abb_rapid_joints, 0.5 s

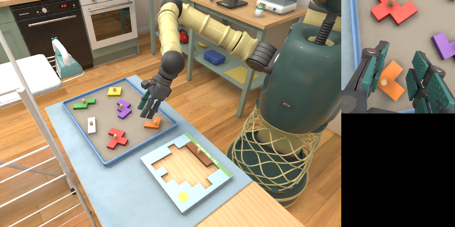R joints 140 60 49 115 83 79 82, 729 -401 102, 42 -26 -87, -53 -85 0, 39. Torso joints 392. Base. Camera 1201 143 732, -56 -49 -67, -66 75 0
MoveAbsJ [139.6,59.9,48.6,115.3,82.7,78.6,81.9], vmax, fine, tool0;
g_MoveTo 38.8;
Set_torso [392.4];
Set_base [0.0,0.0,0.0];

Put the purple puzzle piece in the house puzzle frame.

MoveAbsJ [142.3,67.4,44.5,109.3,78.7,79.8,74.8], vmax, fine, tool0;
Set_base [-0.1,0.0,0.0];
